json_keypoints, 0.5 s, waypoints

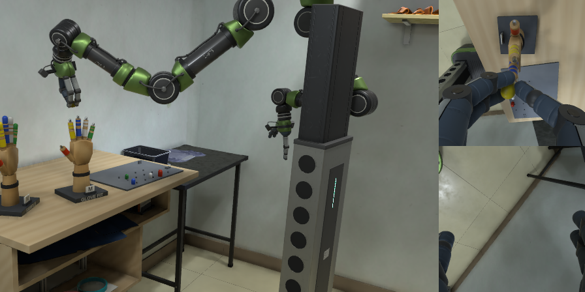R 208 -268 134, 33 -37 -87, 76 -43 48, 126, tips 0 -75 146, 12 74 147, -12 74 147. L 557 573 337, -8 -18 -98, 98 -17 -5, 3, tips 0 11 145, 12 -5 146, -12 -13 146. Base. Camera -730 1457 552, 58 -79 -22, -79 -60 7
{"right": {"points": [168.4, -224.3, 238.2, 152.7, -236.5, 99.2, 264.3, -300.0, 168.8], "thumb": [0.0, -74.9, 145.6], "index": [11.5, 73.7, 146.7], "middle": [-11.5, 73.7, 146.7]}, "left": {"points": [567.4, 595.4, 454.4, 568.3, 571.5, 336.2, 546.0, 575.3, 337.4], "thumb": [0.0, 10.6, 144.8], "index": [11.5, -5.3, 145.7], "middle": [-11.5, -12.9, 146.3]}, "base": [0.0, 0.0, 0.000]}

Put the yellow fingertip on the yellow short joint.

{"right": {"points": [168.3, -224.8, 238.2, 152.5, -236.9, 99.1, 264.1, -300.5, 168.7], "index": [11.5, 73.6, 146.8], "middle": [-11.5, 73.6, 146.8]}, "left": {"points": [568.0, 611.3, 427.0, 567.9, 588.2, 308.8, 548.2, 591.4, 309.9], "thumb": [0.0, 5.2, 142.5], "index": [11.5, -6.2, 145.5], "middle": [-11.5, -2.8, 142.2]}, "base": [-0.1, 0.0, 0.000]}
